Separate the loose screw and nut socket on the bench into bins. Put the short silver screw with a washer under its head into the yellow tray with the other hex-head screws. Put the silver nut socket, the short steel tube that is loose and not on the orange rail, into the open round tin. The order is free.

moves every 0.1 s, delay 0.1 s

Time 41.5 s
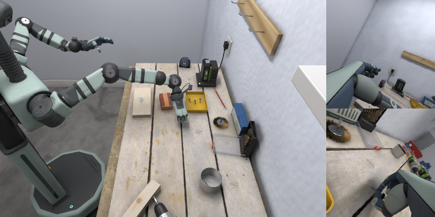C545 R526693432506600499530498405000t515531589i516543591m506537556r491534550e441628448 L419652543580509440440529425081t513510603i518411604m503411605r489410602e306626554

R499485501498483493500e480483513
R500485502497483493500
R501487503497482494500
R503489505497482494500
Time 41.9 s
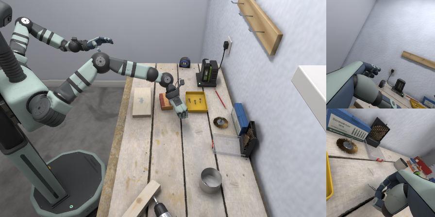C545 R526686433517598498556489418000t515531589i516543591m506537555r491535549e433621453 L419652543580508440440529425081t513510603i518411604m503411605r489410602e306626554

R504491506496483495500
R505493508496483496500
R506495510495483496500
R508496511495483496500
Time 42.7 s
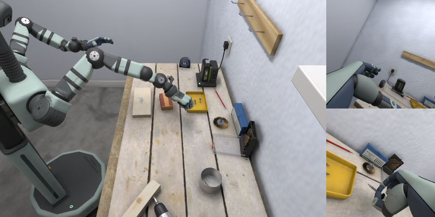C545 R533682442528596496587473458000t515531589i516543591m506537555r491535549e430621456 L419652543580509440440529425081t513510603i518411604m503411605r489410602e306626554

R510499512494483502500
R510500512495483503500
R510500512495483504500
R510500512494483506500
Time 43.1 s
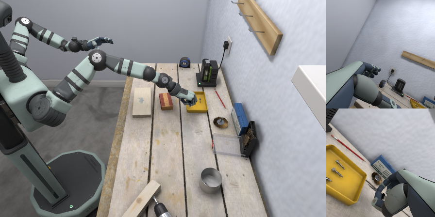C545 R538682447525597495595474484000t515531589i516543591m506537555r491535549e434622452 L419652543580509440440529425081t513510603i518411604m503411605r489410602e306626554

R510501512494484507500
R510502512495485507500
R510502512495484508500
R509502511494484508500
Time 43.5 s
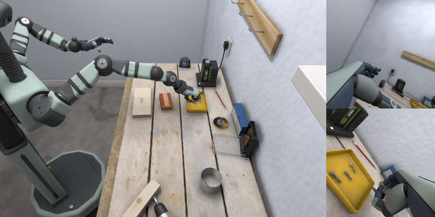C545 R543683454515598491598487514000t515531589i516543591m506537555r491535549e442626444 L419652543580509440440529425081t513510603i518411604m503411605r489410602e306626554

R508504510494484507500
R506505509496484505500
R504507507497485504500
R502506503497487503500
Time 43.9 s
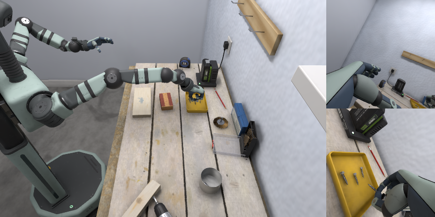C545 R546686458509599486593497536000t515531589i516543591m506537555r491535549e452638432 L419652543580509440440529425081t513510603i518411604m503411605r489410602e306626554

R500504499499490501500
R498502498500494500500
R497500500
hold
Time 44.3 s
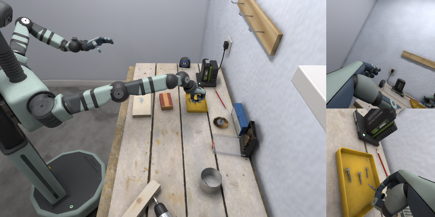C545 R547688458508598485588500547000t515531589i516543591m506537555r491535549e455644427 L419652543580509440440529425081t513510603i518411604m503411605r489410602e306626554

hold
hold
hold
hold
R496499500
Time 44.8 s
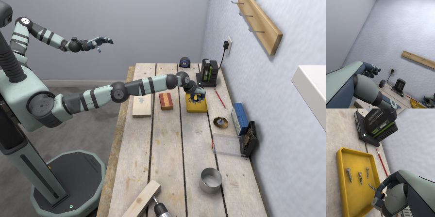C545 R547688458508598485588500547000t515531589i516543591m506537555r491535549e455644427 L419652543580509440440529425081t513510603i518411604m503411605r489410602e306626554

hold
hold
hold
R496507500
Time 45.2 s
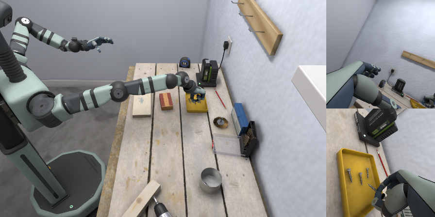C545 R547688458508598485588500547000t515531589i516543591m506537555r491535549e455643427 L419652543580509440440529425081t513510603i518411604m503411605r489410602e306626554

R494514500e497497510
R495515499e496496510
R496512498
R497511498
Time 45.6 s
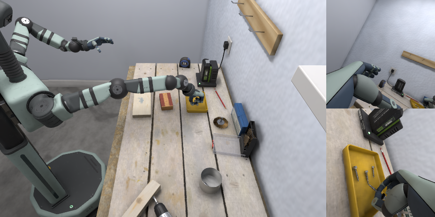C545 R546695458508599485588500547000t515531589i516543591m506537555r491535549e453641431 L419652543580509440440529425081t513510603i518411604m503411605r489410602e306626554

R498509499
R498506500
hold
hold
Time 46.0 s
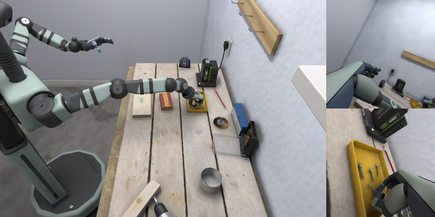C545 R546697458508599485588500547000t515531589i516543591m506537555r491535549e453643431 L419652543580509440440529425081t513510603i518411604m503411605r489410602e306626554

R497498499
hold
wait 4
R498500499
hold
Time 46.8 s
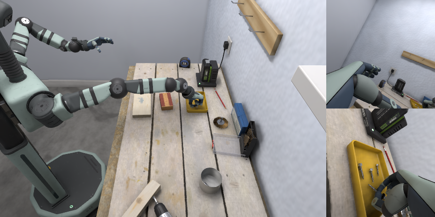C545 R546697458508599485588500547000t515531589i516543591m506537555r491535549e453642432 L419652543580509440440529425081t513510603i518411604m503411605r489410602e306626554

hold
hold
Rt500501500i500498499
Rt501500500i500499500
Rt500499500i500501500
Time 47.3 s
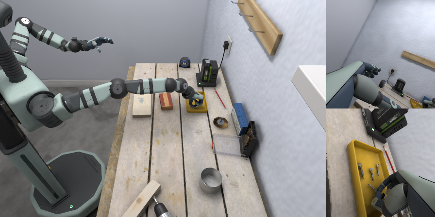C545 R546697458508599485588500547000t515531590i516543591m506537555r491535549e453642431 L419652543580509440440529425081t513510603i518411604m503411605r489410602e306626554

hold
Rt500499500i500502500
Rt500498500i500503500
Rt500494500i499508500m500500503r500499503
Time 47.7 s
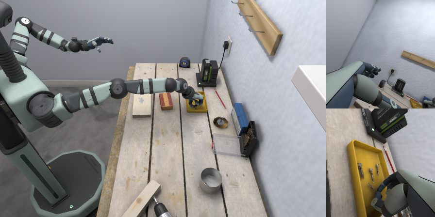C545 R546697458508599485588500547000t515530590i516544591m506537555r491535549e453642431 L419652543580509440440529425081t513510603i518411604m503411605r489410602e306626554

Ri499508500m500500505r500499504
Rm500500505r500499505
Rt499500501m500500505
R498494499r500500503
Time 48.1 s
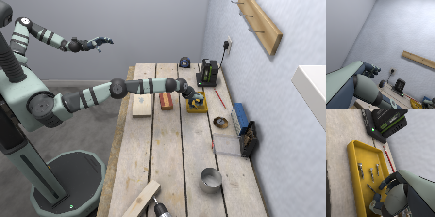C545 R546697458508599485588500547007t515525590i515553591m506537560r491534554e453642431 L419652543580509440440529425081t513510603i518411604m503411605r489410602e306626554

R498486499
R497477499
R497472499
R494474500501499499500t500496500i499504500
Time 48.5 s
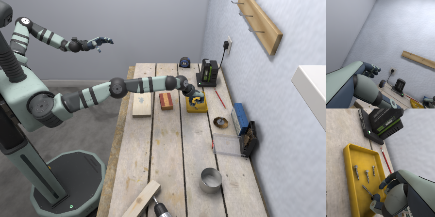C545 R546689458508599485588500547006t514526591i515553591m506537562r491534556e453639430 L419652543580509440440529425081t513510603i518411604m503411605r489410602e306626554

R489478498503499496500t500493500i499507500
R484480495505500494500t499490501i498510500
R482479493506501493500t499489500i499511500
R479480492508501491500t498491500
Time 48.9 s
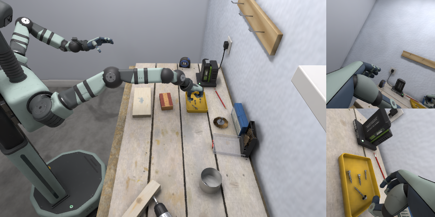C545 R542681457515598491588491547018t514518591i514561591m506537562r491534556e444624439 L419652543580509440440529425081t513510603i518411604m503411605r489410602e306627554

R475482490510501489500
R472483489510501488500t500498500
R472483489510501488500
R478487491508501491500
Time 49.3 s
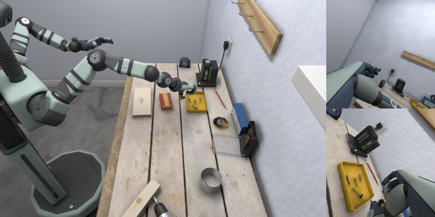C545 R531672454532595505585469543028t513511591i513567591m506537562r491534556e430612447 L419652543580508440440529425081t513510603i518411604m503411605r489410602e306626554

R485491493506500494500
R492496496504500497500
R497499498
R499499499500500500500
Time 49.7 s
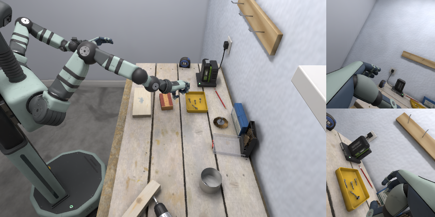C545 R526669452540591512582458539028t513511591i513567591m506537562r491534556e427609447 L419652543580508440440529425081t513510603i518411604m503411605r489410602e306627554

hold
hold
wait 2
R501500500
hold
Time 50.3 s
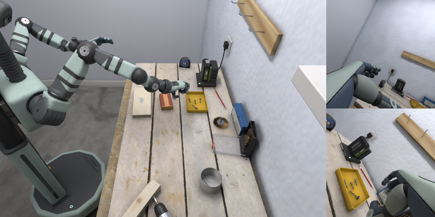C545 R526668452540591512582458539028t513511591i513567591m506537562r491534556e427609447 L419652543580509440440529425081t513510603i518411604m503411605r489410602e306627554

hold
R499499499
hold
hold
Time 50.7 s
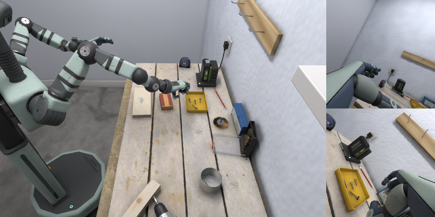C545 R526668452540591512582458539028t513511591i513567591m506537562r491534556e427609447 L419652543580509440440529425081t513510603i518411604m503411605r489410602e306627554

hold
hold
hold
hold
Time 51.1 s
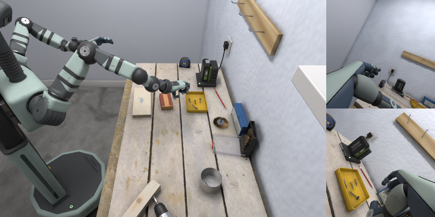C545 R526668452540591512582458539028t513511591i513567591m506537562r491534556e427609447 L419652543580509440440529425081t513510603i518411604m503411605r489410602e306627554

hold
hold
hold
hold
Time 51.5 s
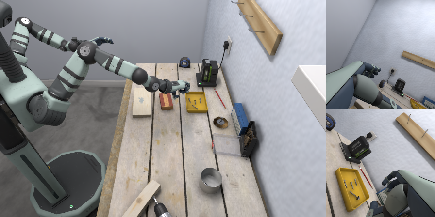C545 R526668452540591512582458539028t513511591i513567591m506537562r491534556e427609447 L419652543580509440440529425081t513510603i518411604m503411605r489410602e306627554

done
